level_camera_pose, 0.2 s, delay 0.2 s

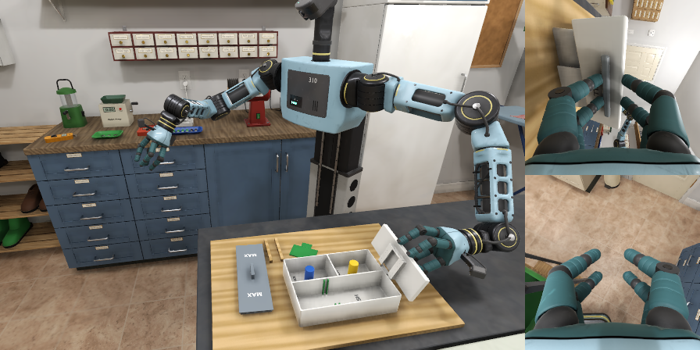R -403 427 951, -50 77 -40, -63 0 78, 30, tips 19 -23 131, 19 23 131, -19 24 131, -19 -23 131. L 321 461 529, -98 8 -16, -7 -99 -11, 22, tips 19 18 129, 19 -19 131, -19 -19 130, -19 19 130. Base. Camera 571, 0 45 89, 100 0 0
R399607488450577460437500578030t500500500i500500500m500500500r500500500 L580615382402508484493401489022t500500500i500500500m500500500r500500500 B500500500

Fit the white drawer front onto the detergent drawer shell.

L578615383403521485481403488007t500478490i500539475m500538475r500464477
